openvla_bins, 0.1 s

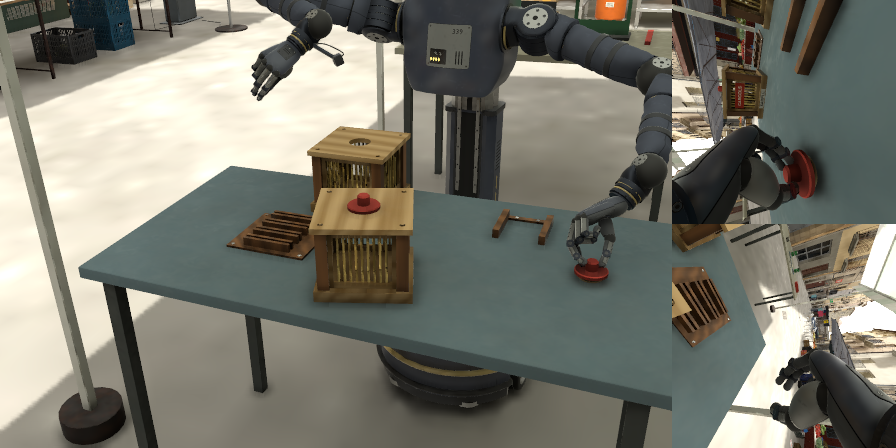R -186 -332 1809, -58 65 49, -37 33 -87, 24, tips 15 27 125, 24 67 126, 7 66 125, -10 40 66, -21 39 60. L 524 74 1485, -13 97 -22, 97 7 -25, 22, tips 15 -23 125, 24 -60 126, 6 -59 126, -10 -40 66, -21 -40 60. Base. Camera 783, -5 -90 -44

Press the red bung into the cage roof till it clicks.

128 128 128 128 128 128 65 128 128 128 128 128 128 128 128 128 128 128 128 128 128 128 128 128 128 128 128 128 15 128 122 127 128 128 127 128 131 127 128 128 126 128 128 127 128 128 128
